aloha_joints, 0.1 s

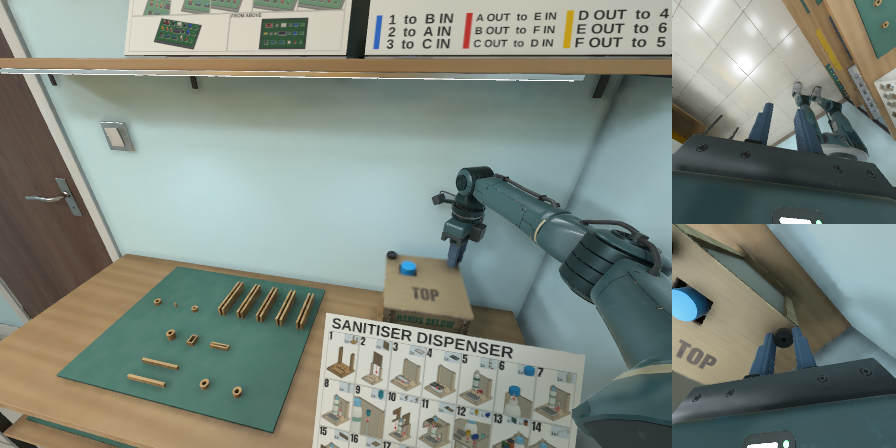R joints 71 55 -62 47 74 -91 150, 526 -548 233, 0 0 -100, 33 -94 0, 24. L joints 144 82 -117 125 111 -108 44, 307 350 430, 0 0 -100, 0 -100 0, 31. Torso joints 501. Base. Head -24 30. Camera 111 -37 674, 79 -35 -50, -41 -91 0
[2.520, 1.435, -2.045, 2.179, 1.940, -1.885, 0.773, 0.28, 1.233, 0.956, -1.083, 0.815, 1.288, -1.587, 2.610, 0.22, 0.501, 0.000, 0.000, 0.000, -0.419, 0.524]

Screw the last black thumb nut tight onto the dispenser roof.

[2.519, 1.435, -2.046, 2.178, 1.940, -1.885, 0.771, 0.28, 1.228, 0.955, -1.075, 0.819, 1.292, -1.585, 2.658, 0.00, 0.501, 0.000, 0.000, 0.000, -0.417, 0.527]
